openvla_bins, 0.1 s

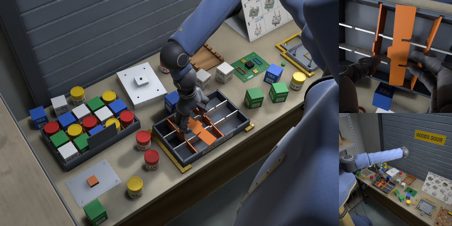R 92 23 1465, 16 51 85, -69 67 -27, 60, tips 0 -42 177, 15 40 178, -15 41 178. Base. Camera 1268, 0 -61 -79

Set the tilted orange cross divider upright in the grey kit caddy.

129 130 131 128 128 130 89 128 132 127 128 126 127 128 126 127 128 128 128
